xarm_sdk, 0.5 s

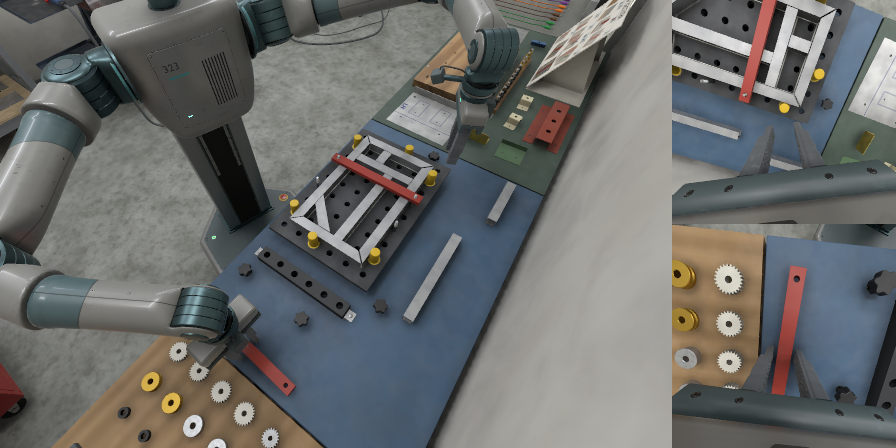R 666 -245 14, 0 0 -100, -25 97 0, 38. L 616 412 168, 0 0 -100, -70 71 0, 37. Base. Camera 913 -157 755, -44 30 -85, 60 80 -2
right.set_servo_cartesian([666.1, -245.4, 14.1, 179.9, -0.1, -165.5])
right.set_gripper_position(251)
left.set_servo_cartesian([616.5, 412.2, 167.9, -179.9, -0.2, -135.6])
left.set_gripper_position(244)
base.move(0.0, 0.0, 0.0)

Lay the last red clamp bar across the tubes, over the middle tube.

right.set_servo_cartesian([665.6, -243.8, 39.8, 179.9, -0.2, -165.5])
right.set_gripper_position(85)
left.set_servo_cartesian([616.9, 412.0, 167.7, -179.9, -0.2, -135.6])
